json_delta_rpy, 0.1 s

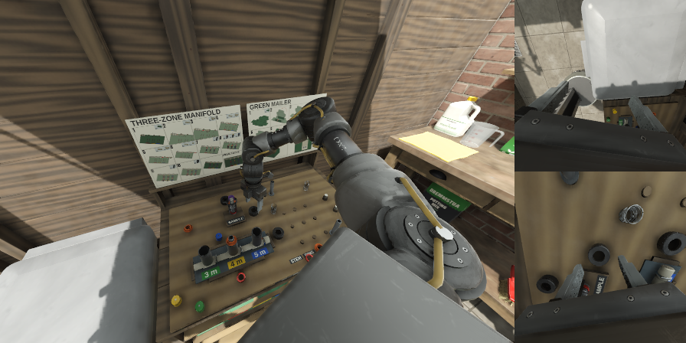R 509 -378 82, -1 0 -100, -100 -10 1, 64. L 441 351 347, 0 0 -100, 80 -60 0, 110. Base. Camera 115 -57 692, 58 -51 -64, -66 -75 0

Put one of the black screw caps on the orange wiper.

{"right": {"position": {"x": 0.6, "y": -0.2, "z": -1.1}, "rotation": {"roll": 0.1, "pitch": 0.1, "yaw": 1.1}}}
